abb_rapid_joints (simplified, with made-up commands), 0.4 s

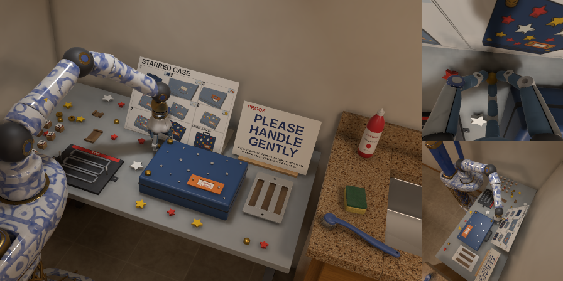R joints 3 70 -43 75 51 55 63, 559 -258 15, 0 1 -100, -49 -87 0, 18, tips 0 -18 147, 14 8 147, -15 9 146. Torso joints 581. Base. Camera -786 -723 1215, 76 15 -63, 26 -96 9
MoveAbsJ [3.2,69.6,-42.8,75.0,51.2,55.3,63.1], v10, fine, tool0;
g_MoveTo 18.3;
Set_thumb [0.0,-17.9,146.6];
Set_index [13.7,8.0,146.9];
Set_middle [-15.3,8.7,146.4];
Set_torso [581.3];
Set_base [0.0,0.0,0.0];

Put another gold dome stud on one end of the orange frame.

MoveAbsJ [2.7,65.4,-44.5,76.1,48.8,58.4,63.4], v150, fine, tool0;
g_MoveTo 3.6;
Set_thumb [0.0,-15.7,145.6];
Set_index [9.9,5.9,145.2];
Set_middle [-12.2,7.0,144.9];
Set_base [-0.1,0.0,0.0];
